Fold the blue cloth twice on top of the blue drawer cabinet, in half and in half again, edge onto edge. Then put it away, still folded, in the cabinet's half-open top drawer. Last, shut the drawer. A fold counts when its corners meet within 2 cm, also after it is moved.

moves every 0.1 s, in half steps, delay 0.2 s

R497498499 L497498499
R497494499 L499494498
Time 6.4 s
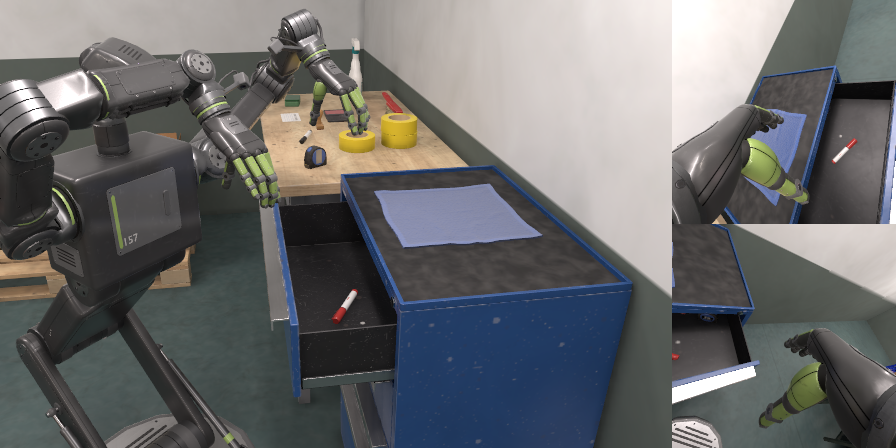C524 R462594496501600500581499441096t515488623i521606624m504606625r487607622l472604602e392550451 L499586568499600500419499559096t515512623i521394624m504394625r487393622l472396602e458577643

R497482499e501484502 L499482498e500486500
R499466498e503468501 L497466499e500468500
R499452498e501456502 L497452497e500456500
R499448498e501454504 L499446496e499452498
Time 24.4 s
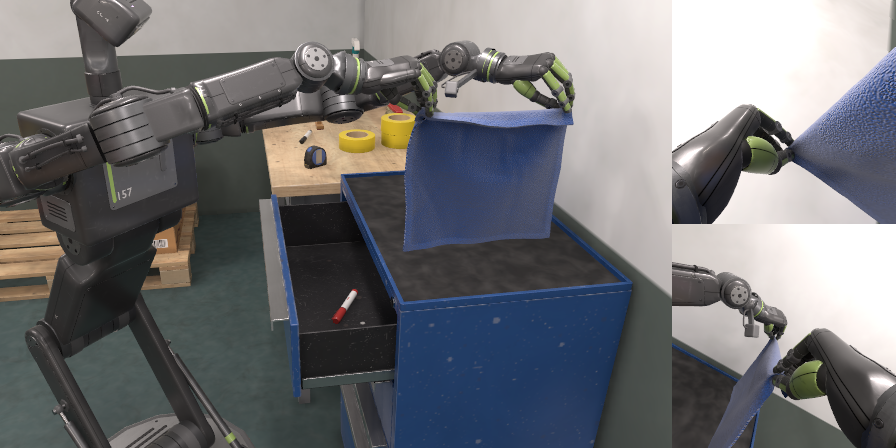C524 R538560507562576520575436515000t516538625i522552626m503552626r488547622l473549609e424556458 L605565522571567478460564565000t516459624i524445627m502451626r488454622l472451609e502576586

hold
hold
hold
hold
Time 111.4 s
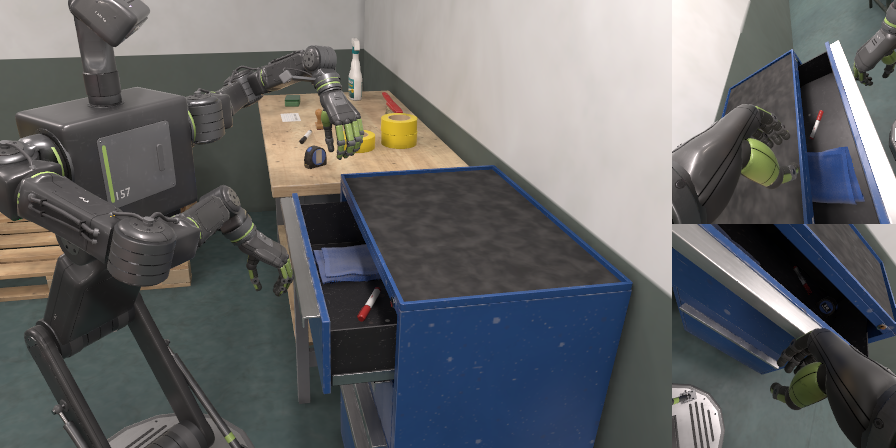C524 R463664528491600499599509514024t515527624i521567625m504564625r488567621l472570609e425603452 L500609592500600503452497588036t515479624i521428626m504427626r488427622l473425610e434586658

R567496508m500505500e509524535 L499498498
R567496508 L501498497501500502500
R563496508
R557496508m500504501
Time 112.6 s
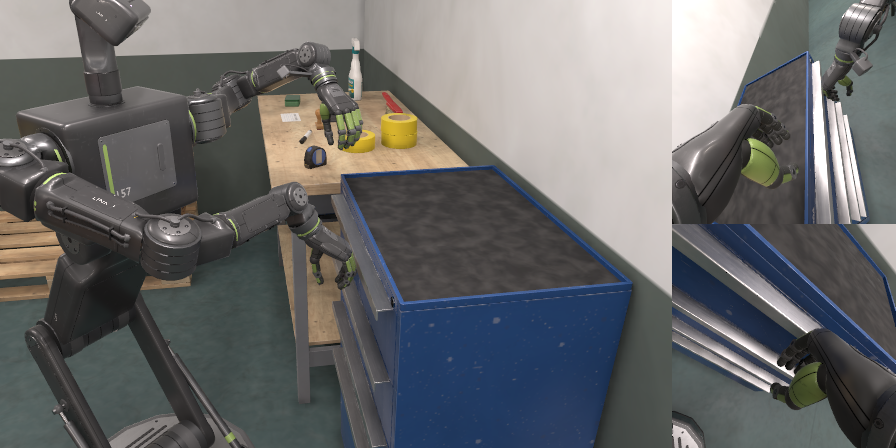C524 R497664534491600499599509514027t515527624i521567625m504570626r488567621l472570609e431609468 L500606600504600494445507583036t515479624i521428626m504427626r488427622l473425610e428589659

L497498499
hold
hold
R499500498
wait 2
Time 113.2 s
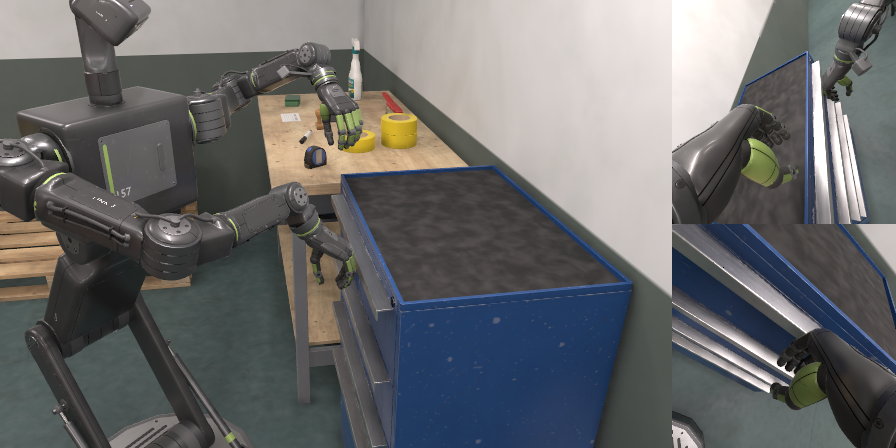C524 R497664534492600499599508515025t515527624i521567625m504567625r488567621l472570609e431609468 L500606600504600494445507583036t515479624i521428626m504427626r488427622l473425610e428589659

hold
R467488487t500487500i500513500m500513500r500511500l500513500 Lt500512500i500488500m500488500r500488500l500488500
R436478473t500475500i500525500m500524500r500520501l499523499 Lt500524501i500476500m500482501r500481501l500479497
R424472463t501469501i500533500m500532501r500532500l500529494 Lt501531499i500472499m500474501r500475501l500477494
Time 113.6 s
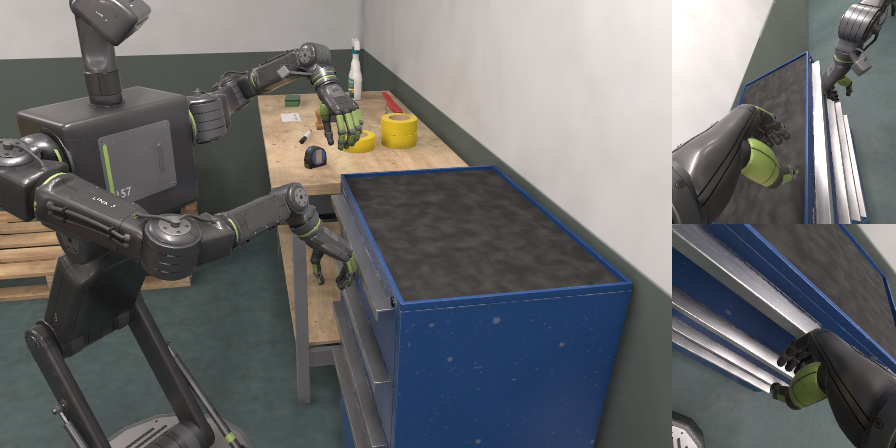C524 R496664533491600499599509515026t515527624i521567625m504568625r488568621l472570609e431609468 L500606600504600494445507583037t515479624i521427626m504427626r488426622l473425610e428589659

R426466462t501476499i500524499m500527500r500525501e474498444 Li500481499m500477499r500480499l500485494
R434454461500504500500t500484498r500517499l501510495e476490447 Lr500487499l499490495
R444442459499508498500i500505498r500508499l500506497 Lt500503499i500496499r500492499
R458430456499510496500i500503499
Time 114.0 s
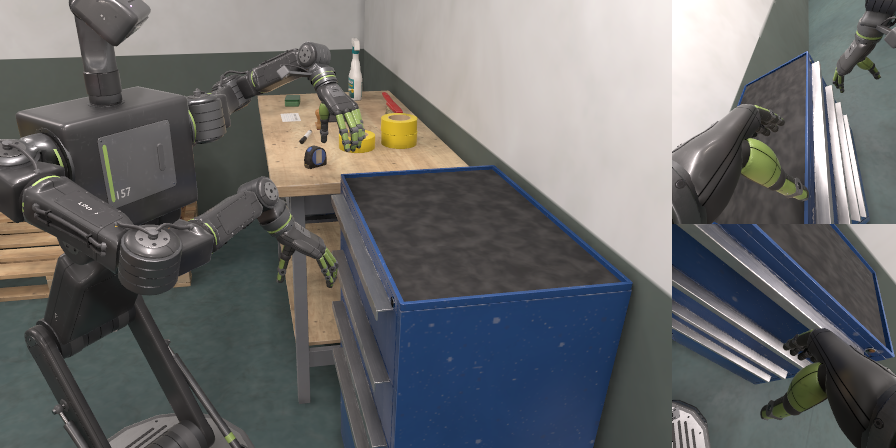C524 R481658526492600500599508514094t516494624i521602625m504603626r487601623l472599605e426608456 L500606600504600494445507583096t515511624i521397625m504398626r487399622l472399604e428589659

R466422457500512496500 Lm500499500
R471418458500512496500i500501500l500501499
R472418455500512496500
R473418457500512494500e486460473
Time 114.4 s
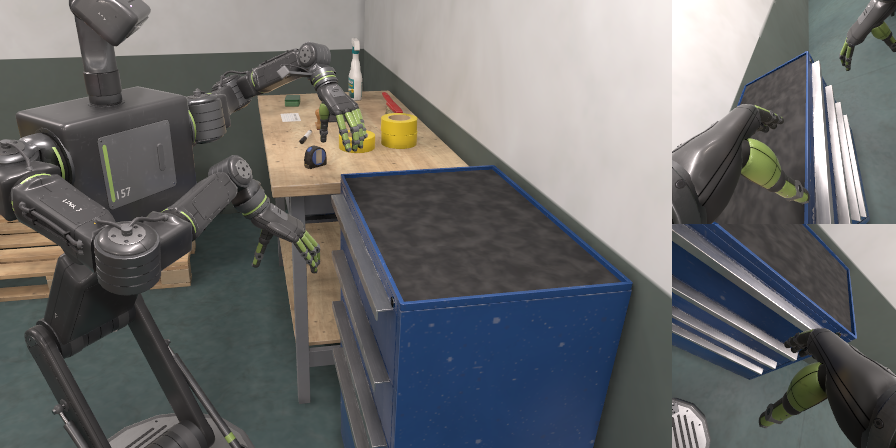C524 R473642518496600500600504506096t515488623i521606624m504606625r487606622l472604603e421601446 L500606600504600494445507583096t515512623i521395624m504394625r487393622l472395602e428589659

R474426461500512494500e484468474
R484452474
hold
hold
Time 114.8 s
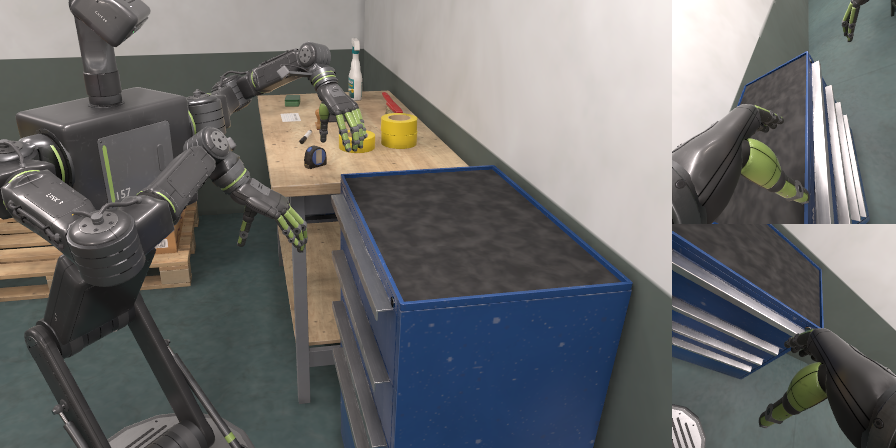C524 R468626509501600501600499497096t515488623i521606624m504606625r487606622l473601604e417593438 L500606600504600494445507583096t515512623i521395624m504394625r487393622l472395602e428589659

hold
hold
hold
L497496497
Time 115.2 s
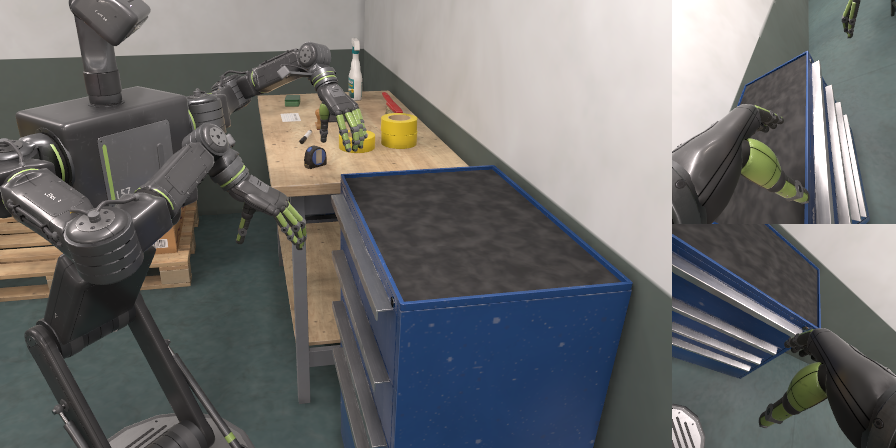C524 R468626509500600501600500498096t515488623i521606624m504606625r487606622l473601604e417592438 L500606600504600494445507583096t515512623i521395624m504394625r487393622l472395602e428589659

R497498499 L496496495
hold
hold
hold
hold
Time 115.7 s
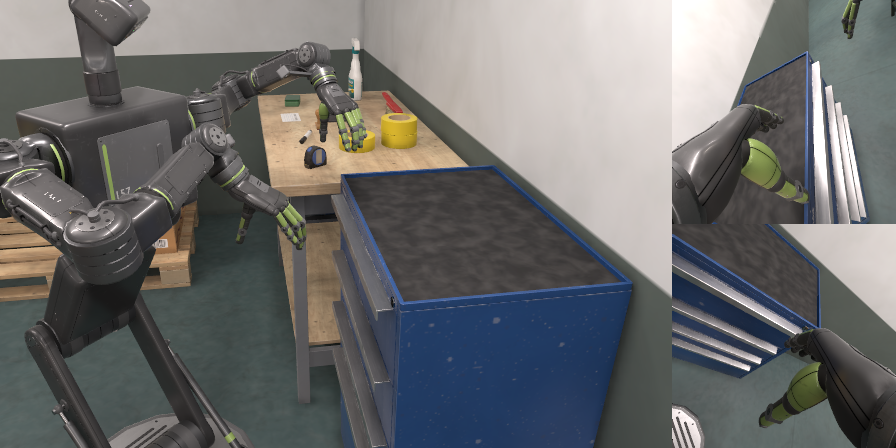C524 R468626509500600501600500498096t515488623i521606624m504606625r487606622l473601604e417592438 L500606600504600494445507583096t515512623i521395624m504394625r487393622l472395602e428589659

hold
R497498499
hold
hold
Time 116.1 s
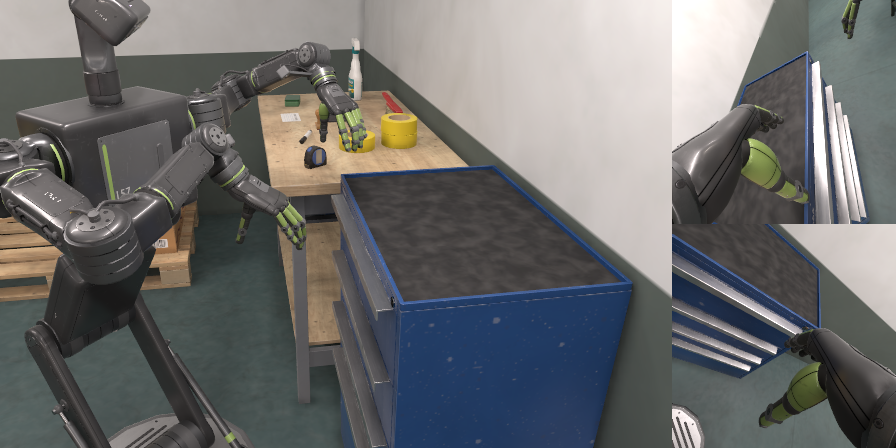C524 R468626509500600501600500498096t515488623i521606624m504606625r487606622l473601604e417592438 L500606600504600494445507583096t515512623i521395624m504394625r487393622l472395602e428589659

hold
hold
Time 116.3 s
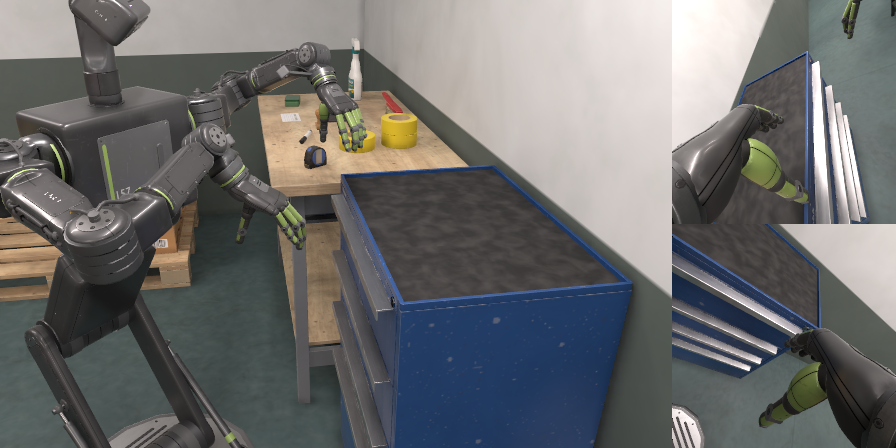C524 R468626509500600501600500498096t515488623i521606624m504606625r487606622l473601604e417592438 L500606600504600494445507583096t515512623i521395624m504394625r487393622l472395602e428589659

hold
hold
hold
hold
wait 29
done
